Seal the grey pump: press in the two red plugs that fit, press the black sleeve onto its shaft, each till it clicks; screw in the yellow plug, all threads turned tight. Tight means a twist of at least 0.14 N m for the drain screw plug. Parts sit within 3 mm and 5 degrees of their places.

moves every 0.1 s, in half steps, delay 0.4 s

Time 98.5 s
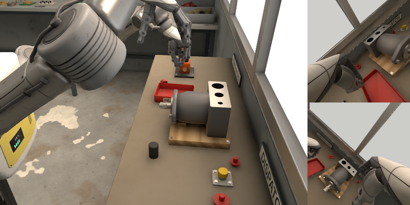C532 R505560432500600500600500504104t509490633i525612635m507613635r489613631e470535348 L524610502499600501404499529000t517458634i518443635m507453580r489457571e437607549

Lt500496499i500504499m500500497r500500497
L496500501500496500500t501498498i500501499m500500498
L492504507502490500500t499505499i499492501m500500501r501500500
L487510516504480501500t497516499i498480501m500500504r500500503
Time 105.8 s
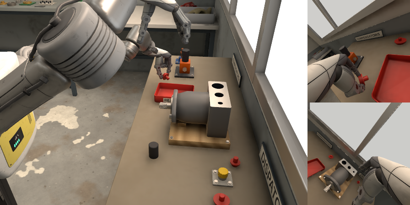C532 R505560432500600500600500504104t509490633i525612635m507613635r489613631e471535348 L511634527512599496429506430011t515469634i517429635m507452570r489454563e414606560

L505500505484486478500t500493498
L503500505484486478500t500493498
L503500505484486478500t500493499
L504500503486486481500t500493499
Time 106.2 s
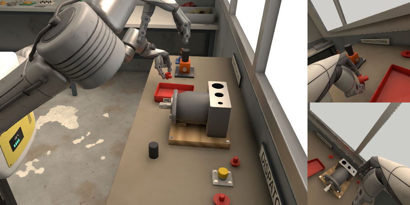C532 R505560432500600500600500504104t509490633i525612635m507613635r489613631e471535348 L513635528531594484439507421011t515469634i517429635m507452570r489454563e407609561

L504500503488488481500t500493499e489530496
L502502502487488483500t500493498
L502500502487490483500t500493498
L502498502489490485500t500493498
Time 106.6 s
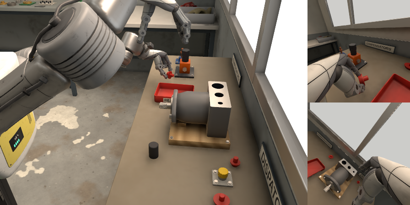C532 R505560432500600500600500504104t509490633i525612635m507613635r489613631e471535348 L515635529546586478448506415011t515469634i517429635m507452570r489454563e403615561

L502502500490492488500t500493498
L502500500490492488500t500493498
L502502500492492488500t499493498
L502506500492492488500t499493499
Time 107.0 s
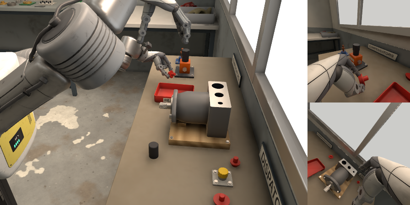C532 R505560432500600500600500504104t509490633i525612635m507613635r489613631e471536348 L516635530558577474455504411011t515469634i517429635m507452570r489454563e400622560

L502516500494494491500t499493499
L500524500495496493500t499493498
L498526498t499493498
L498524498t499493498e495514495
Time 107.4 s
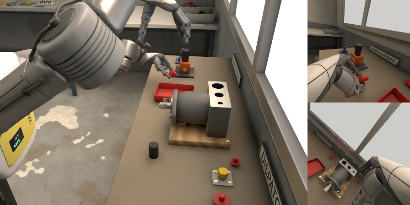C532 R505560432500600500600500504104t509490633i525612635m507613635r489613631e471535348 L517635531566570473461501408011t515469634i517429635m507452570r489454563e398628559

L498520498t499493498
L498514500t499493498
L498510500t499493498
L498506498t499493499
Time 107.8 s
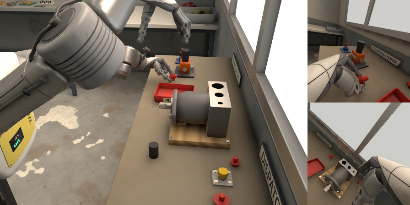C532 R505560432500600500600500504104t509490633i525612635m507613635r489613631e471536348 L518640531569567473463500407011t515469634i517429635m507452570r489454563e397634556

Lt499493499
Lt499495499i500504499
Lt500498499i500501500
Lt500500499i500499500
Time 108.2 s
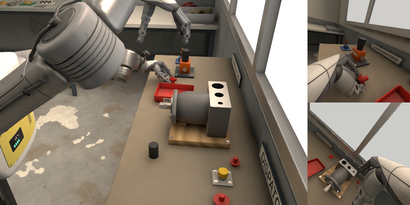C532 R505560432500600500600500504104t509490633i525612635m507613635r489613631e471535348 L518644531569567473463500407011t515469634i517429635m507452570r489454563e396636556

Lt500501500
Lt500501500i500499500
Lt500501500
Lt499503500i500497500
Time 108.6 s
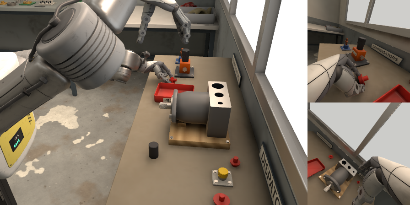C532 R505560432500600500600500504104t509490633i525612635m507613635r489613631e471535348 L518644531569567473463500407012t515469634i516429635m507452570r489454563e396636556

Lt499507500i500493500m500500503r500501503
Lt499508500i500493500m500501506r500501505
Lm499500507r500501506
Lm499500506r500501505
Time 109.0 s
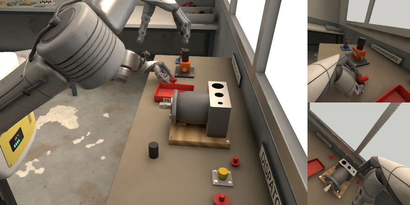C532 R505560432500600500600500504104t509490633i525612635m507613635r489613631e471535348 L518644531569567473463500407014t515471634i516427635m507452570r489454563e396636556

Li500499500
Lm500500502
Lr500500501
L496496499m500500501
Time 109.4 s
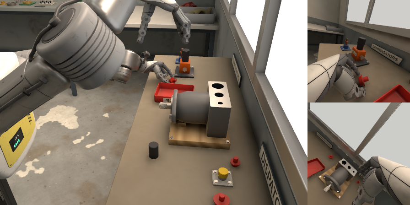C532 R505560432500600500600500504104t509490633i525612635m507613635r489613631e471535348 L518644531569567473463500407026t514478634i516420635m507453577r489456568e396636556

L491486502
L485474503
L476464505
L474458507
L476460507
L480466506e489472512
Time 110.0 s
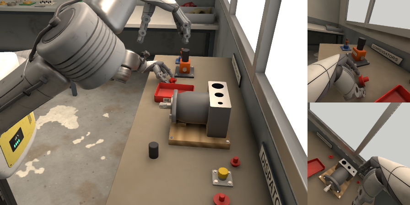C532 R505560432500600500600500504104t509490633i525612635m507613635r489613631e471535348 L517643531569567473463500407027t514479634i516419635m507453580r489456571e395636556

L485476503e492478509
L489482502
hold
hold
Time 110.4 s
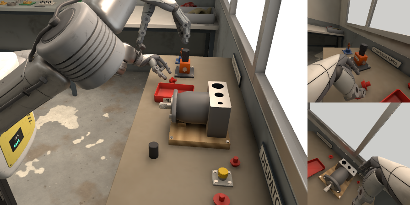C532 R504560432500600500600500504104t509490633i525612635m507613635r489613631e471535348 L513636533569567473463500407027t514479634i516419635m506453580r489456571e392631558

L498498498
hold
L498496498502500502500t500498500i500501500
L501492496505500507500t501495500i500504500
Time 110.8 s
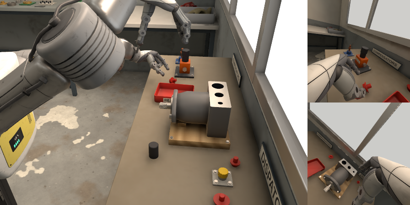C532 R505560432500600500600500504104t509490633i525612635m507613635r489613631e471535348 L511632534569567473463500407027t514479634i516419635m506453580r489456571e390627560

L505486495507500516500
L509478494511502525500t501496500i500504500
L512474492514502531500t501497500i500504500
L514474491515502536500t501497500i500504500
L517478489515502536500t500499500i500502500
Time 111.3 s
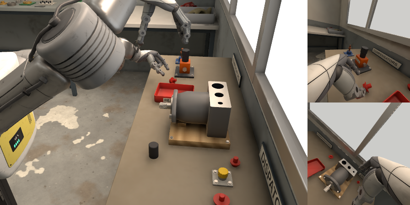C532 R505560432500600500600500504104t509490633i525612635m507613635r489613631e471535348 L511632534568569473463500407024t514477634i516420635m507453580r489456571e391626560

L521482488517502536500t500494499i500506499m500500499r500500499
L523488486517502536500t500499500i499502500m500500501r500500501
L526490485515502536500t500497499i500504499m500499500r500500499
L526494485515502536500t500502501i500499501m500500501r500500501e586468469
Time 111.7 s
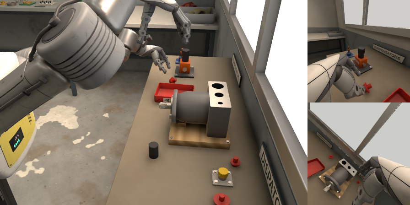C532 R505560432500600500600500504104t509490633i525612635m507613635r489613631e471535348 L513629533552583479462501407017t515472634i517425635m507453580r489456571e403614561

L526496485517502536500i500499500e578454469
L528494485517502536500e574446466
L528494483515502536500e573442462
L526498485515500534500e572446460
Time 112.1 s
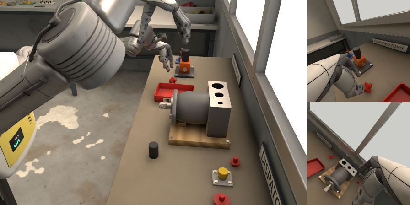C532 R505560432500600500600500504104t509490633i525612635m507613635r489613631e471535348 L517627531528595489461501408013t515470634i516428635m507453580r489456571e421608557

L526498485515502534500e567458455
Re502500502 L525496487516502532500e565466450
L523498486514502531500e559464451
L519500486513502527500e551460453
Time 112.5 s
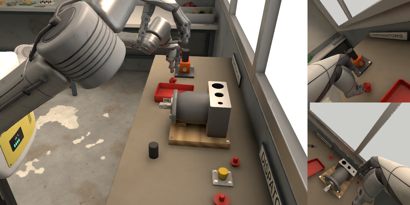C532 R505560432500600500600500504104t509490633i525612635m507613635r489613631e471535348 L522627529502600500459501409015t515471635i517427635m507453580r489456572e436597550

L517500489512502523500e544462456
L512500492510500519500e537472461
L509502494507500516500e530476465
L506504493506502511500e524486472
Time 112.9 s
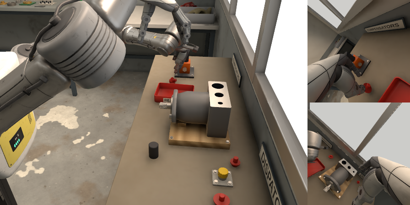C532 R505560432500600500600500504104t509490633i525612635m507613635r489613631e470535348 L526627527477597510459500409015t515471635i517427635m507453580r489456572e449589541

L503502495505502507500e516496481
L501500496503500505500
hold
hold
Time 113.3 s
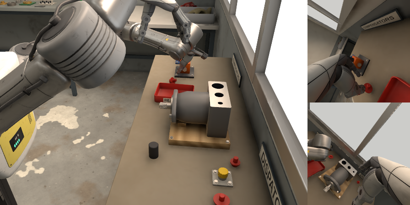C532 R505560432500600500600500504104t509490633i525612635m507613635r489613631e470535348 L529628526463591517458500409015t515471635i517427635m507453580r489456572e456581533

hold
hold
hold
hold
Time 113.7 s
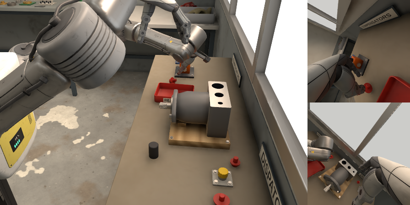C532 R505560432500600500600500504104t509490633i525612635m507613635r489613631e470535348 L530628525459589519458500409015t515471635i517427635m507453580r489456572e458581531

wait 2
L489514502e500494500
L483530505e495490505
L480534506500502500500e492488507
L483532505e495486503
L485528505e496484501
L485524503e498488500
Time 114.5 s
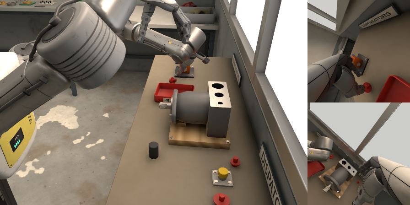C532 R505560432500600500600500504104t509490633i525612635m507613635r489613631e470535348 L529631526459589519458500409015t515471635i517427635m507453580r489456572e458580531

L487520503e498492500
L489516502e501490496
L491510502e503490495
L494506501e503492495
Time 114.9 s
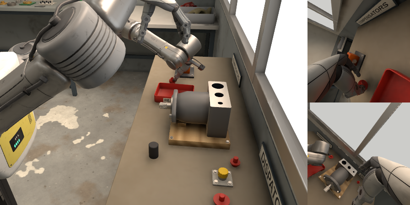C532 R505560432500600500600500504104t509490633i525612635m507613635r489613631e470535348 L526638527459589520457500410015t515471635i517427635m507453580r489456572e456577533

hold
hold
hold
Lt501495500i500502501
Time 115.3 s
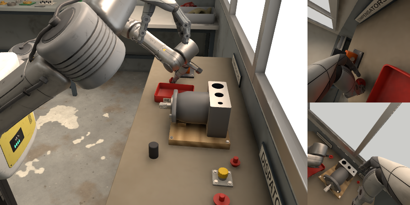C532 R505560432500600500600500504104t509490633i525612635m507613635r489613631e470535348 L524641528459589520457500410015t515471635i517427635m507453580r489456572e455574533

Lt501494500i500503501
Lt501494500i500505500
Lt501495500i500507500
Lt501495500i500507500
Lt501495500i501506500
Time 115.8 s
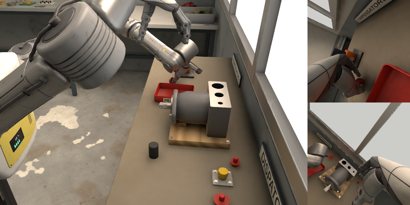C532 R505560432500600500600500504104t509490633i525612635m507613635r489613631e470535348 L524642528459589519457500410012t515469635i517428636m507453580r489456572e454573533

Lt501497500i501505500
Lt500495498i501507498m500500499r500500499
Lt501490496i502512495m500500497r500500497
Lt501485495i502516494m500500496
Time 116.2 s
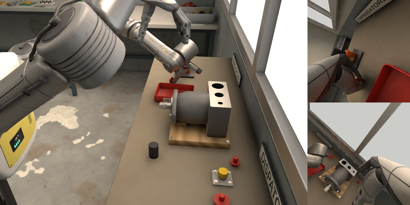C532 R505560432500600500600500504104t509490633i525612635m507613635r489613631e470535348 L524642528459589519457500410002t516463635i517435636m507453580r489456572e455573533

Lt502485495i502514495r500500497
Lt502485495m500500497r500500497
Lt501485495m500500497r500500497
Lt501485495m500500497r500500497
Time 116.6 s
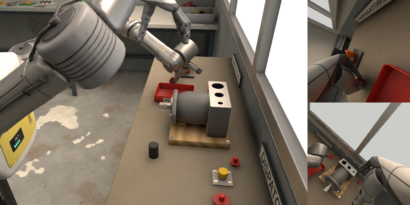C532 R505560432500600500600500504104t509490633i525612635m507613635r489613631e470535348 L524642528459589519457500410001t516462634i518437636m507453578r489456570e455573533

Lt501485495m500500497r500499497
Lt501485495m500500497r500499497
Lt501485495m500500497r500499497
L496488497t501485495m500500497
